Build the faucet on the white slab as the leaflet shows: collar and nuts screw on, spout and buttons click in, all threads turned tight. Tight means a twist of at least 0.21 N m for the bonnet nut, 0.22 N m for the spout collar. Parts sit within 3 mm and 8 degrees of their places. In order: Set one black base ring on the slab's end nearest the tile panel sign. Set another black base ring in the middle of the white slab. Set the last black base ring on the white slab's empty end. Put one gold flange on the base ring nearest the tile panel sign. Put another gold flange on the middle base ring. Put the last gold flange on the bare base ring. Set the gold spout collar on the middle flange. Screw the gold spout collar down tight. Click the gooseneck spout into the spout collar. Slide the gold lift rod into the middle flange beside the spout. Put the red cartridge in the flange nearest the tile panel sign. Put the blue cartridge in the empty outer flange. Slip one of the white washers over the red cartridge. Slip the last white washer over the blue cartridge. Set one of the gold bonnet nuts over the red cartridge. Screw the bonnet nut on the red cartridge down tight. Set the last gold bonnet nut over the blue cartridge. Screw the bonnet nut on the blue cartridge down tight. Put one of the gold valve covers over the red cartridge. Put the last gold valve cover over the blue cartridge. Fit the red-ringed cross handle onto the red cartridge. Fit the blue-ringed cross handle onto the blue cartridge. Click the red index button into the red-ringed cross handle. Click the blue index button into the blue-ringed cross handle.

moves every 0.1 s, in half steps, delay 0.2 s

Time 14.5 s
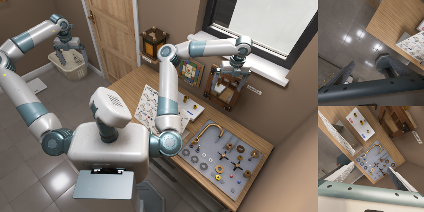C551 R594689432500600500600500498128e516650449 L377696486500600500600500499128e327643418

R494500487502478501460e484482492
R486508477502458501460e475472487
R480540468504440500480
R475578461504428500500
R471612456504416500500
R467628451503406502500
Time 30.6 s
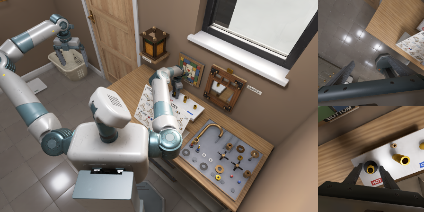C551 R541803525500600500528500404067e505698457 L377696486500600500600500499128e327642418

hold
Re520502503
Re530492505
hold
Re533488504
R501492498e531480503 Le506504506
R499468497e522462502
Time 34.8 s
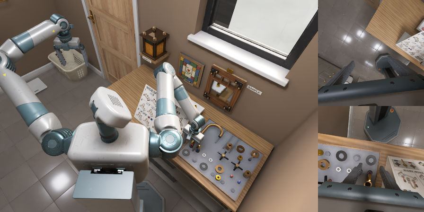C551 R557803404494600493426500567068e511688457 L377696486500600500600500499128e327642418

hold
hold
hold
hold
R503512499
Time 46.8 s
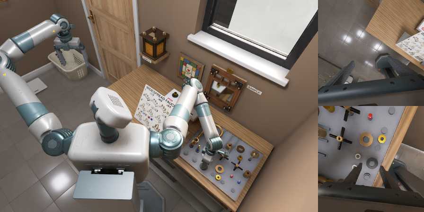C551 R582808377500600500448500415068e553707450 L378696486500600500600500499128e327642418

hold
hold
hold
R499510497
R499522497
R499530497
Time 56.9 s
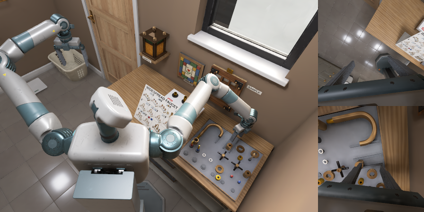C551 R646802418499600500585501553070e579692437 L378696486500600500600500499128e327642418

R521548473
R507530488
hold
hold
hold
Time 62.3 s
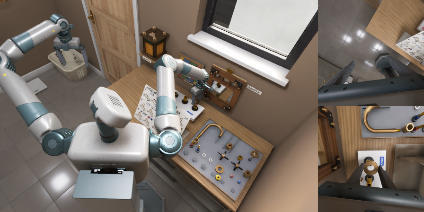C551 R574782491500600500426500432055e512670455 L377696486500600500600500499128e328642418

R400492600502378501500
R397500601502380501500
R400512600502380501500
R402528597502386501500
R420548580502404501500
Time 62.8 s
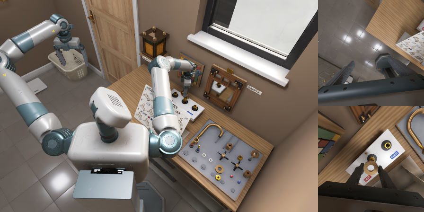C551 R554781511500600499501499400055e504672455 L377696486500600500600500499128e327642418

R441566557502428501500
R467564531502458501500
R484552514
R496530502
hold
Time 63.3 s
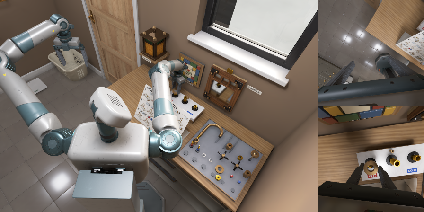C551 R541791525500600499553499415055e505684457 L377696486500600500600500499128e327642418

hold
hold
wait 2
R502498497
R503498495
R506498494
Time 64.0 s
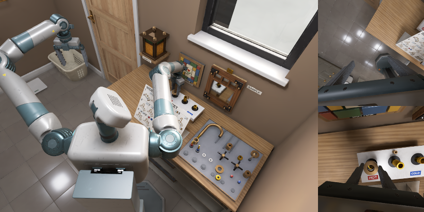C551 R540794525500600500554500416055e506688457 L377696486500600500600500499128e327642418

hold
hold
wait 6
R501500498500498500500
R503502499500502500500
R503504499500516500500
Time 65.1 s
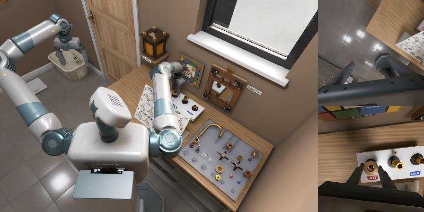C551 R541794525500600500554500416055e506688457 L377696486500600500600500499128e327642418

R504504498500532500500
R502506497500544500500e496530502
R502506497500548500500e489538498 Le506502509
R502504497500536500500
hold
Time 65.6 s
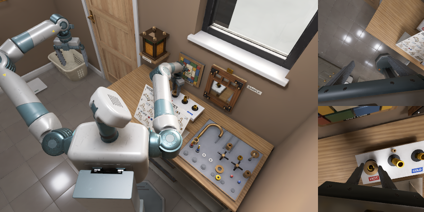C551 R541796525500600500543500410055e506689457 L377696486500600500600500499128e327642418

hold
hold
hold
R502510497
R500522496
R500530496
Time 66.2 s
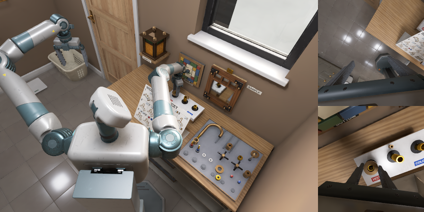C551 R541796525500600500528500404055e504693457 L377696486500600500600500499128e327642418

R502528497
R502518497
hold
R502502497
hold
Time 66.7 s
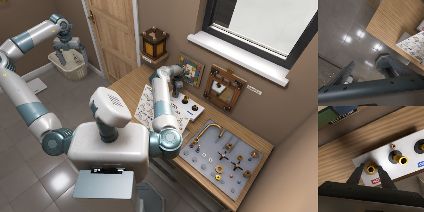C551 R541801525500600499528499404055e505696457 L377696486500600500600500499128e327642418

hold
hold
R502502497500502500515
hold
hold
hold
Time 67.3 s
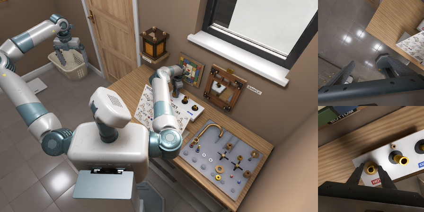C551 R541802525500600500528500404057e505697457 L377696486500600500600500499128e327642418

R500482496
R503454492
R509432478500518500500
R521422452500552500500
R533424424500586500500
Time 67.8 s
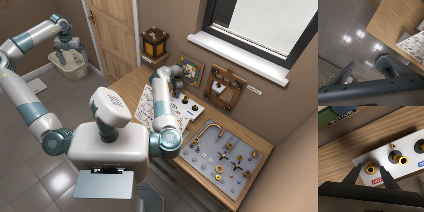C551 R541800525500600500527500404070e505695457 L377696486500600500600500499128e327642418

R542430406500608500500
R547440395500618500500
R549452391500622500500
R549468391498624499500
R551482392498624499500
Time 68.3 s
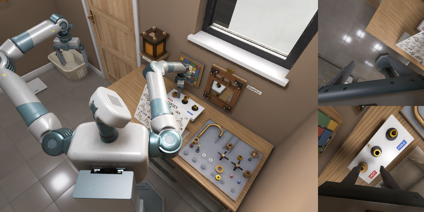C551 R547786512500600500476500403070e496680455 L377696486500600500600500499128e327642418

R549496391497624501500
R552504391500624500500
R550510390500624500500
R550514390500624500500
R549516391499624502500e520504505
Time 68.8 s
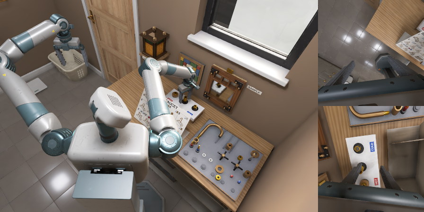C551 R557783489500600501408500462070e492674453 L377696486500600500600500499128e328642418

R549516391497624501500
R549516391497624501500
R549516391498624499500
R550516390498624499500e541508509
R550516390500624500500
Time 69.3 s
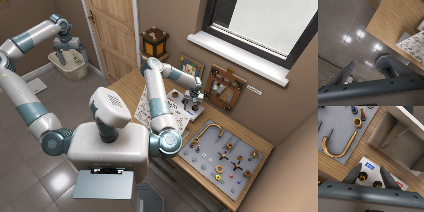C551 R565786470500600500407499537070e495674454 L377696486500600500600500499128e327642418

R549516391500622500500
R549516391500622500500
R549516391498622499500e568508507
R549516391498624499500
R549516391498624499500
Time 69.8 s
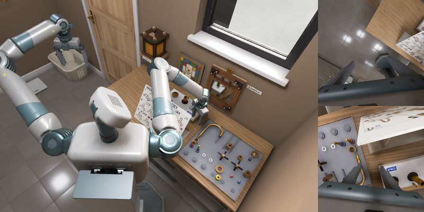C551 R574789449500600501466499594070e504675456 L377696486500600500600500499128e327642418

R549516391500624500500
R550516390500624500500e600506499
R550516390500624500500e607504494
R549516391500624500500e611504489
R546518392500622500500e615508482
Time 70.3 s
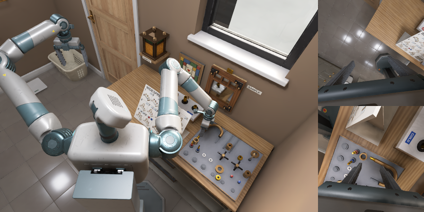C551 R584793428500600501548500588070e521677456 L377696486500600500600500499128e328642418

R546520392500622500500e621504476
R547524390498624499500
R547524390497624501500
R547526390500624500500
R547526390500624500500
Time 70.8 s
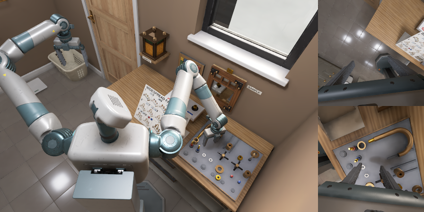C551 R593797407500600501597500523070e545677452 L377696486500600500600500499128e328642418

R547526390500624500500e637504432
R546526392500622500500e631500426
R546522396500622500500e628494415
R539528407500608500500e610502422
R530538429500582500500e583518439
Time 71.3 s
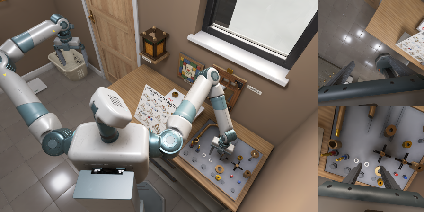C551 R602802386500600500581500442070e572679441 L378696486500600500600500499128e328642418

R518544452498550499500e554528458
R508542476498524499500e528532477
R502528489e514520490
Re505512496
hold
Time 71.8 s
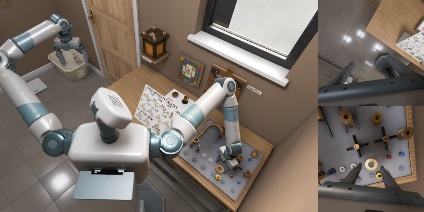C551 R608810373500600500540500408070e589682428 L378696486500600500600500499128e328642418

hold
hold
hold
hold
hold
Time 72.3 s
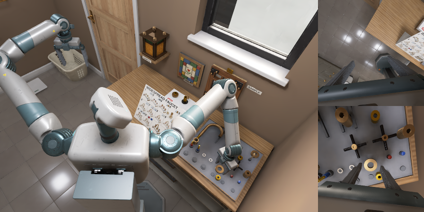C551 R608812372500600500539500408070e590683428 L378696486500600500600500499128e328642418

R497498501
hold
R496498500
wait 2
R498498499
hold
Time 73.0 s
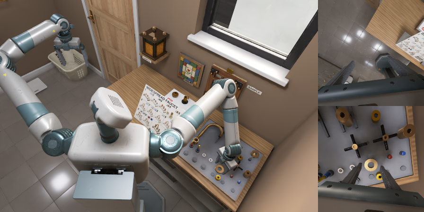C551 R608812372500600500539500408070e589683428 L378696486500600500600500499128e328642418

R500500500
R500512500
R501524498
R499532497
R499532497
R499522497
hold
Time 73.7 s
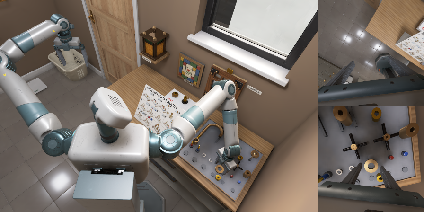C551 R608815373500600499539499408070e590686428 L378696486500600500600500499128e328642418

R499504497
hold
hold
hold
R498498499502502501460
R498498499502502501460
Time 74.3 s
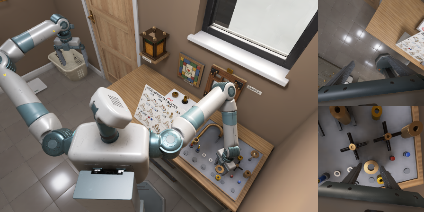C551 R608818373500600500539500408070e590689427 L378696486500600500600500499128e328642418

R498498499502500501460
R499498497500500500490
R499482497500500500490
R499454497500500500490
R494428513500498500500
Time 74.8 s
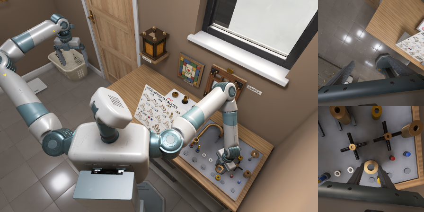C551 R608818373500600500539500408051e591688427 L378696486500600500600500499128e328642418

R484412537500494500500
R473416570501490498500
R459428599500486500500
R452444623500484500500
R446456636500482500500
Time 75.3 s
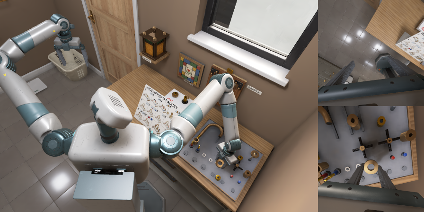C551 R606804379500600500542500409051e585677431 L378696486500600500600500499128e328642418

R445466640500482500500e381432551
R445468640500482500500e386436540
R445470640502482501500e391442531
R447470641503482499500e375462538
R448470644503482499500e347496549
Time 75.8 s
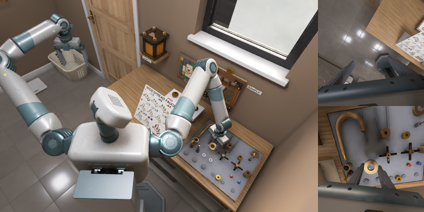C551 R596797406500600499552499415051e563663442 L378696486500600500600500499128e328642418

R446472643503480499500e320532558
R443472644502480501500e321544549
R442472643500480500500e343538532
R443472641500482500500e358538520
R445472640500482500500e378532511
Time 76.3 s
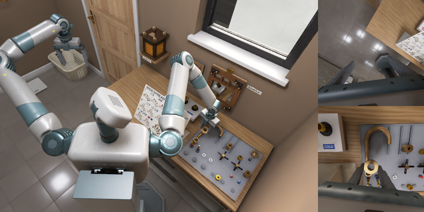C551 R586791435500600500563500422051e533662452 L377696486500600500600500499128e328642418

R445472640502482501500
R445472640502482501500
R444472642502480501500
R447472641502480501500
R449472643502480501500e462520500
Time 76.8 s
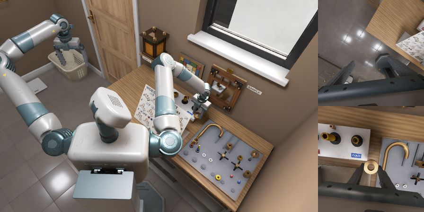C551 R574786466500600500573500432051e507668454 L377696486500600500600500499128e328642418

R447472641502482501500e473524502
R447476641502482501500e483530504
R448480640503482499500e496536507
R453494624503484499500
R463516597503488499500
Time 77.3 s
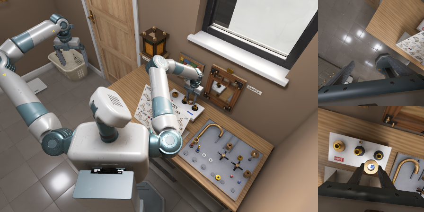C551 R565781492500600499580500441051e501671455 L377696486500600500600500499128e327642418

R476534561502492501500
R490540531
R498534511
hold
hold
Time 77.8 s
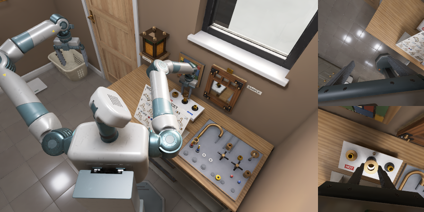C551 R559785508500600500584500446051e502679456 L377696486500600500600500499128e327642418

hold
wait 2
R502498497
R505498496
hold
hold
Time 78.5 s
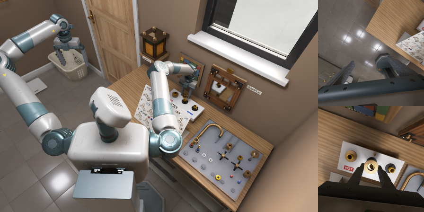C551 R559787508500600500584500446051e503681456 L377696486500600500600500499128e327642418

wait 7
R499500497
R500502496500496500500
R500506496500484500500
R500506496500468500500
R502508497500456500500
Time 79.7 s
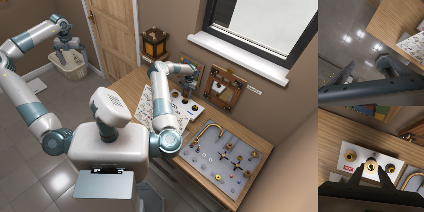C551 R559788508500600500585500447051e503681456 L377696486500600500600500499128e327642418

R502506497500452500500
R502504497500462500500
hold
hold
R501498498
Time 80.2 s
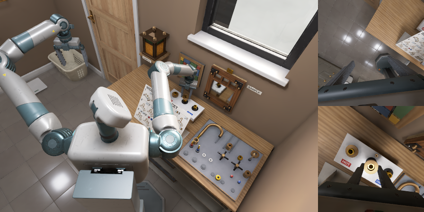C551 R559789507500600500596500471051e504682456 L377696486500600500600500499128e327642418

hold
hold
R502514497
R502530497
R500546496e516536505
R501554498e518540504
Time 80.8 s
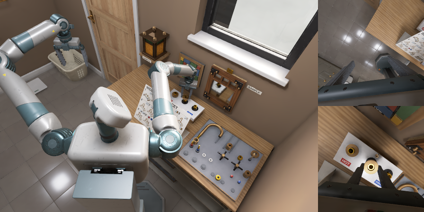C551 R559790508500600500596500474051e504682456 L377696486500600500600500499128e327642418

R501552498
R502544497
R500530496
hold
hold
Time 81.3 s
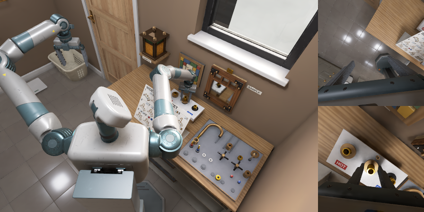C551 R559801507500600499596500473051e506688457 L377696486500600500600500499128e327642418

hold
hold
hold
R501502498500500500519
hold
hold
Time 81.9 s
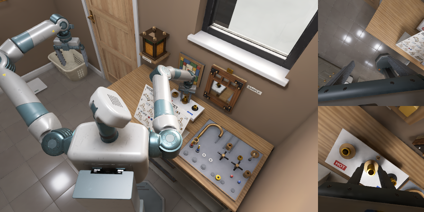C551 R559801507500600500596500473051e506690457 L377696486500600500600500499128e327642418

hold
R502482497
R502456497
R508428491502502501500
R520408479502506501500
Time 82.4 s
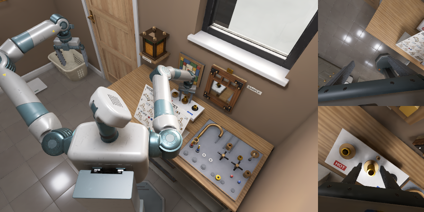C551 R559800507500600500596500473070e506689457 L377696486500600500600500499128e327642418

R544410459500512500500
R571426436500520500500
R593454414499526502500e546456498
R605482403499530502500e564468500
R612502400499530502500
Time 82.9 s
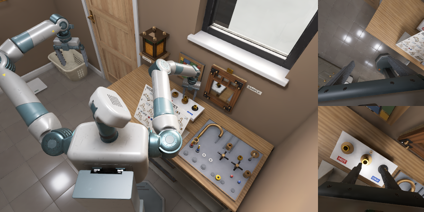C551 R568785499500600501594500465070e507676456 L377696486500600500600500499128e327642418

R613516398498530499500
R611520397498532499500
R611522397498532499500
R611522397500532500500
R611522397500532500500
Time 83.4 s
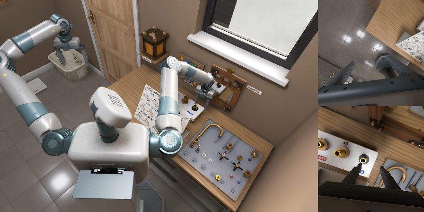C551 R587787482500600500585500448070e519674456 L377696486500600500600500499128e327642418

R611522397500530500500e602516488
R610522399500530500500
R610522399500530500500
R610522399499532497500
R610522399499532497500
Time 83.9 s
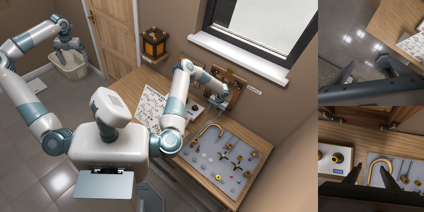C551 R611792460499600500571501430070e542677453 L378696486500600500600500499128e327642418

R610522399499532497500
R610520399500532500500
R609522396500530500500e608532455
R611522397500530500500
R611522397501530498500
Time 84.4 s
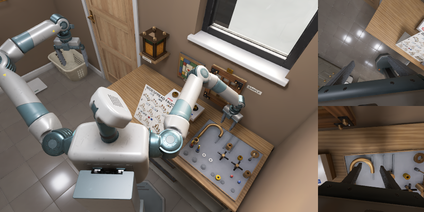C551 R631796442500600500556500417070e558682448 L378696486500600500600500499128e327642418

R610522399501532498500
R610520399501532498500
R608520398500532500500
R608520398500530500500
R607518400501530498500
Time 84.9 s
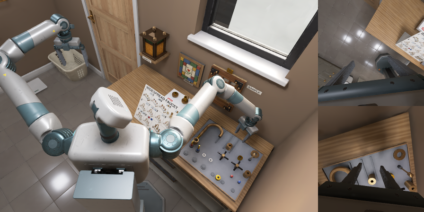C551 R652801423499600500537500407070e579689437 L378696486500600500600500499128e327642418

R606514401501530498500
R592520413501526498500
R569532435501520498500
R543540458501512498500
R520536479
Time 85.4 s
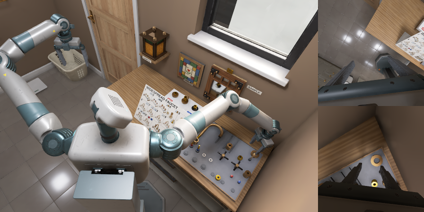C551 R673805404499600500518500402070e597699420 L378696486500600500600500499128e328642418

R506526490
hold
hold
hold
hold
